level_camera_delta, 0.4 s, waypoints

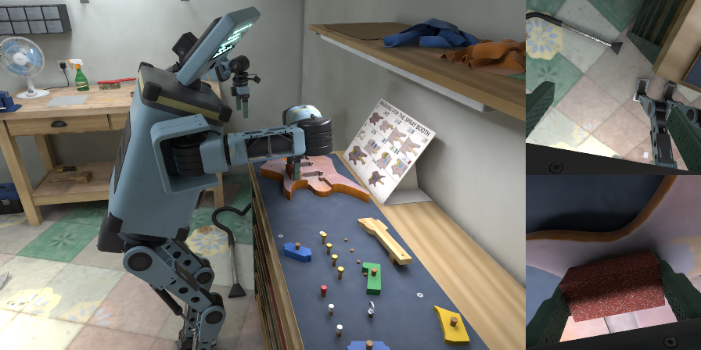R 105 639 1255, 1 100 0, -21 0 98, 79. L -102 520 1631, 1 100 0, 31 0 -95, 110. Base. Camera 711, -1 46 89, 100 2 0

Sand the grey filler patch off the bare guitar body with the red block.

R484509566500500501490 L500500501500500500500 B500500500
